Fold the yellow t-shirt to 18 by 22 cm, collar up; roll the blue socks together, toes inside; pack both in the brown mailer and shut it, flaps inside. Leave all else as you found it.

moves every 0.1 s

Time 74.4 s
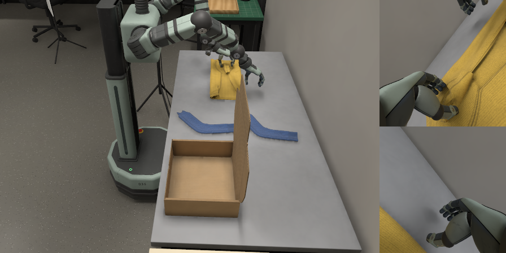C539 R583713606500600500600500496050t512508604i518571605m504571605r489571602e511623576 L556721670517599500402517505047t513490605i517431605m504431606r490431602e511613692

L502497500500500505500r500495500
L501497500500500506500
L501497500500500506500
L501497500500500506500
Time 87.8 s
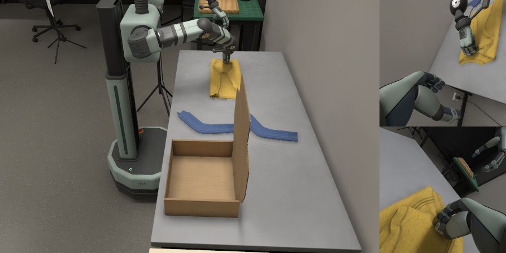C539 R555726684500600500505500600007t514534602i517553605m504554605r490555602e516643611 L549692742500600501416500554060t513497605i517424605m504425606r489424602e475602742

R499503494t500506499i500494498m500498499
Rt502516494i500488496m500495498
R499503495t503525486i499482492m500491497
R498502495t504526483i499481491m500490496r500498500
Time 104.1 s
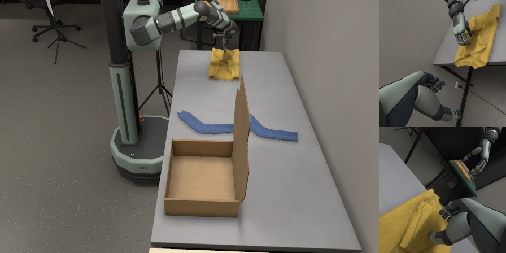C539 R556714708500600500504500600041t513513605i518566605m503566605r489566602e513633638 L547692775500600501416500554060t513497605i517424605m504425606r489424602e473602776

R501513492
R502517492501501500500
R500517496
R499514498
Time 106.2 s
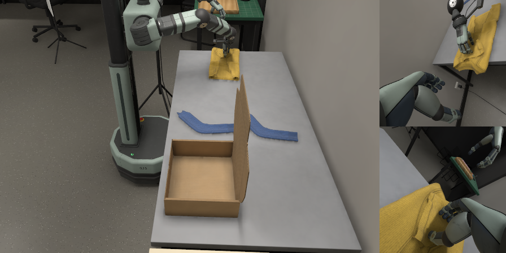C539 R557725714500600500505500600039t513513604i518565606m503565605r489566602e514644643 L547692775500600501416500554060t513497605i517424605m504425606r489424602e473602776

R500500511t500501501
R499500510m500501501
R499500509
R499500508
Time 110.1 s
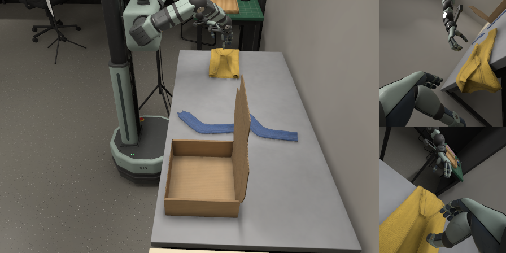C539 R555704698500600500535500594050t512508604i518570605m503570605r489571602e509619627 L551716768541579453446562557081t513510603i518411604m503410605r489410602e468650801

R495491466499508500500e493488473 L499508497494503495500e507524498
R495491466500508500500 L500507496495503495500e512521496
R494491463500508500500 L501507494495504494500
R494491459500509500500 L501508492493504494500
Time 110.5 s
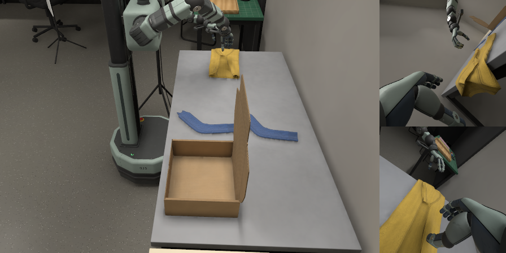C539 R552700683500600500546500589050t512508604i518570605m503570605r489571602e505613614 L551720766544571445455571555081t513510603i518411604m503410605r489410602e473660799

R495492455500510500500 L501510491492505494500
R495492453500510500500 L501510490492506493500
R495493453499511500500 L500510488492506493500
R496495455499513500500 L500509488493504494500
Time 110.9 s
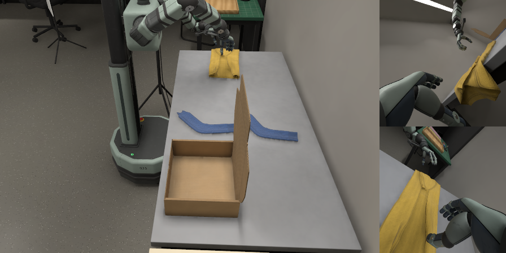C539 R551697663501600500560500580050t512508604i518570605m503570605r489571602e497608600 L553724762545559433467581549081t513510603i518411604m503410605r489410602e480679792

R496496457500514501500 L500509490494503496500
R496497458500514500500 L502507490495502496500
R497497459500514500500 L502507490496501497500
R497497460500514500500 L503506490496501497500
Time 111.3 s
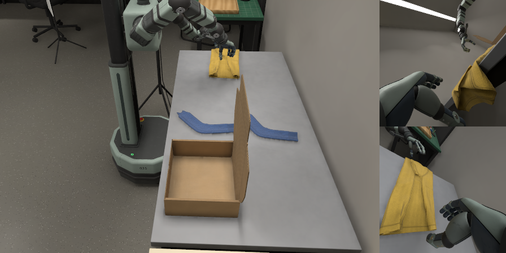C539 R549696645500600500575500566050t512508604i518570605m503570605r489571602e489606589 L553728758546551427472586543081t513510603i518411604m503410605r489410602e480694783

R497497461500514500500e483501478 L502506491496502497500
R497497461499514500500e483503480 L502505491496502497500
R498498461499513500500e484502482 L502504491496502497500
R498498463500512500500 L503503491496502497500
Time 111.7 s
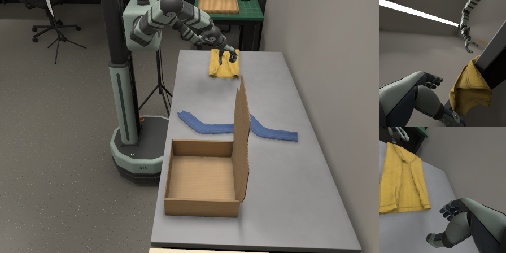C539 R549695630500600500586500551050t512508604i518570605m503570605r489571602e481607580 L554730754545545423476589539081t513510603i518411604m503410605r489410602e479702777

R498498465500512500500 L502503491496501498500
R498499466500512500500 L502503491496501498500
R498498468500511500500 L502503491496502498500
R498498469499510500500 L502503491497502498500
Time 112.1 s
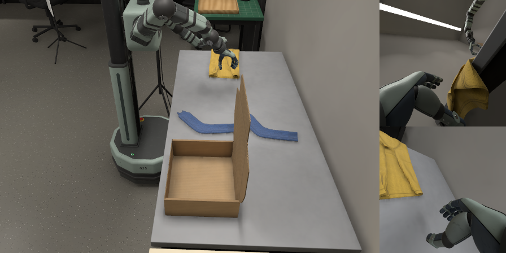C539 R548694613500600500595500533050t512508604i518570605m503570605r489571602e474608574 L555732750545538419481593533081t513510603i518411604m503410605r489410602e480705772

R499499471499510500500 L502502492497501498500
R499499473500509500500 L501501493497501498500e502503495
R499499476500508500500 L501501493498501498500e501503497
R499499478500508500500 L501500493498501498500e503503495
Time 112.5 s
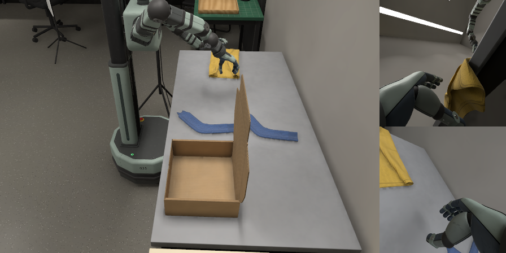C539 R548694601500600500598500519050t512508604i518570605m503570605r489571602e469609570 L556733747544533417484594529081t513510603i518411604m503410605r489410602e481707769

R499499481500507500500 L501500495498501499500
R499499490
L499499499
hold
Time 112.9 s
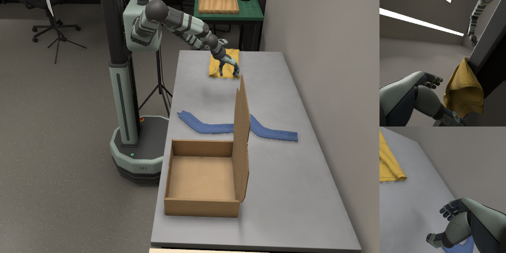C539 R548694596500600500599500513050t512508604i518570605m503570605r489571602e467610569 L557733745544531416485595528081t513510603i518411604m503410605r489410602e482708768

hold
R499500500
R499500500
Lt500502499i500498499
Lt500507497i500492496m500495498r500498499
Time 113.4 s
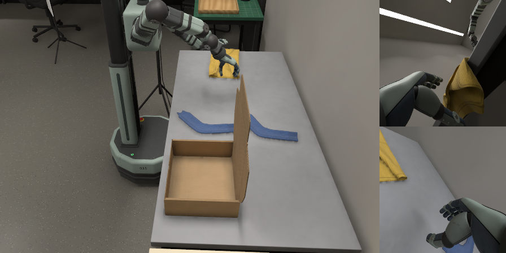C539 R548694596500600500599500513050t512508604i518570605m503570605r489571602e467610569 L557733745544531416485595528081t513511603i518411604m503410605r489410602e482708768

Lt499514492i500485491m500488493r500492495
Lt500518488i500479486m500482488r500486491
Lt499514490i500484489m500487491r500485489
Lt501508493i500489491m500490492
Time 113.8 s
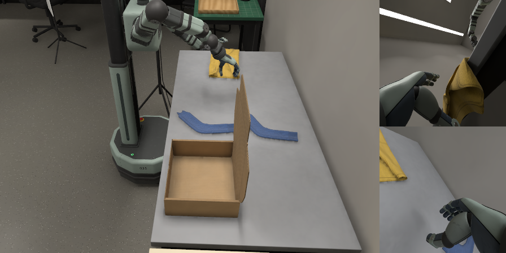C539 R548694596500600500599500513050t512508604i518570605m503570605r489571602e467610569 L557733745544531416485595528081t512528593i517395596m503394595r489397595e482708768

Lt501503496i500493493r500492493
Li500495494r500495496
Li501496495
Li501497496
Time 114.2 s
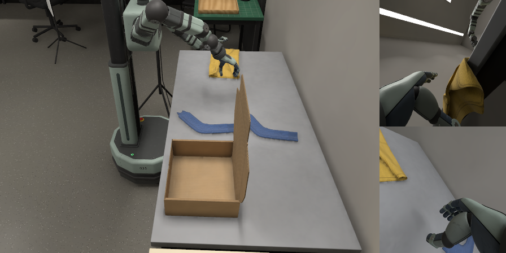C539 R548694596500600500599500513050t512508604i518570605m503570605r489571602e467610569 L557733745544531416485595528081t513531589i518390592m503390591r489389588e482708768

Li501497496
Li500498496
hold
hold
Li500501500
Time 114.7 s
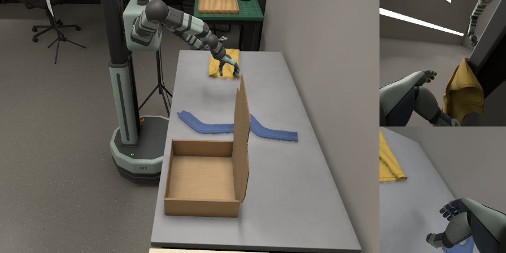C539 R548694596500600500599500513050t512508604i518570605m503570605r489571602e467610569 L557733745544531416485595528081t513531589i518389589m503390591r489389588e482708768

L500500498499500499500i500501501
L502500496
L502500495499500499500
L502500495499500499500
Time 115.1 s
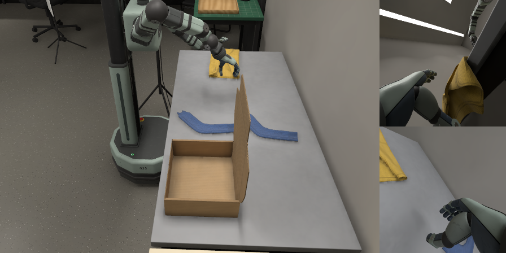C539 R548694596500600500599500513050t512508604i518570605m503570605r489571602e467610569 L558734744544530415486595527081t513531589i518390590m503390591r489389588e483708767

L502500495
L502500495499500500500
L502500495498500499500
L502500495
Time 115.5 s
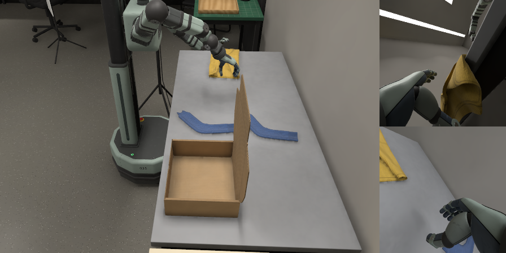C539 R548694596500600500599500513050t512508604i518570605m503570605r489571602e467610569 L559734742544528415487596525081t513531589i518390590m503390591r489389588e484709764

L502500495499500499500
L502500495
L501500495499500499500
L501500495
